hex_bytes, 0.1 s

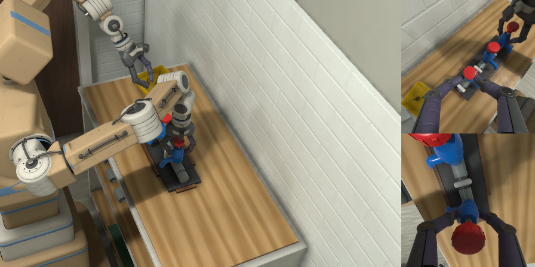R 58 1397 1175, 0 100 0, 99 0 13, 31, tips 0 -23 145, 0 24 146. L -56 1289 1389, 54 82 -21, -36 0 -93, 20, tips 0 18 146, 0 -18 147. Base. Camera 1512, 7 74 67, 100 -10 0

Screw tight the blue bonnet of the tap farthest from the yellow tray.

8018018058007FF88DDF2800800800800800800800800800800800800D7C800800800800800800800800800
